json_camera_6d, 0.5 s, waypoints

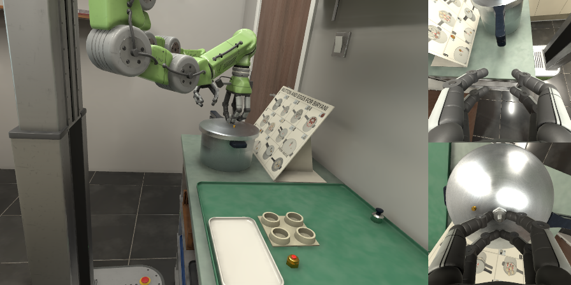R 74 -86 1001, -10 94 33, -47 -33 82, 18, tips 18 -16 146, 18 18 146, -18 6 143, -18 -6 143. L -31 -193 1320, 16 93 -34, -98 11 -18, 40, tips 18 28 147, 18 -28 147, -18 -28 146, -18 28 146. Base. Camera 409, 10 -94 -33
{"right": {"position": [0.074, -0.086, 1.001], "rotation": [-0.877, 0.073, -0.475, -0.470, -0.333, 0.817], "gripper": 0.018, "thumb": [0.018, -0.016, 0.146], "index": [0.018, 0.018, 0.146], "middle": [-0.018, 0.006, 0.143], "ring": [-0.018, -0.006, 0.143]}, "left": {"position": [-0.031, -0.193, 1.320], "rotation": [0.131, -0.362, -0.923, -0.978, 0.106, -0.181], "gripper": 0.040, "thumb": [0.018, 0.028, 0.147], "index": [0.018, -0.028, 0.147], "middle": [-0.018, -0.028, 0.146], "ring": [-0.018, 0.028, 0.146]}, "base": [0.000, 0.000, 0.000]}

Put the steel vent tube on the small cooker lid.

{"right": {"position": [0.072, -0.080, 0.983], "rotation": [-0.787, -0.278, 0.550, 0.608, -0.201, 0.768], "gripper": 0.003, "thumb": [0.018, -0.004, 0.141], "index": [0.018, 0.001, 0.140], "middle": [-0.018, 0.000, 0.140], "ring": [-0.018, 0.000, 0.140]}, "left": {"position": [-0.031, -0.193, 1.319], "rotation": [0.131, -0.362, -0.923, -0.978, 0.107, -0.181], "gripper": 0.040, "thumb": [0.018, 0.028, 0.147], "index": [0.018, -0.028, 0.147], "middle": [-0.018, -0.028, 0.146], "ring": [-0.018, 0.028, 0.146]}, "base": [0.000, 0.000, 0.000]}
